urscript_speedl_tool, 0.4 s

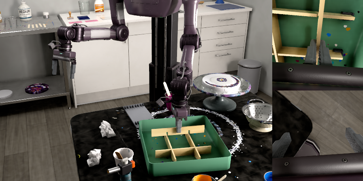R -385 584 1512, -13 97 -22, -86 0 52, 110. L 171 747 1223, 0 100 0, -11 0 99, 5. Base. Camera 819, -1 41 91, 100 2 0

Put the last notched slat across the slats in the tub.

speedl(in_tool([0.000, 0.000, 0.000, 0.00, 0.00, 0.00]), a=5) # right
rq_move(0) # right
speedl(in_tool([-0.003, -0.002, 0.018, 0.00, 0.02, 0.00]), a=5) # left
rq_move(255) # left
set_base([0.000, 0.000, 0.000])
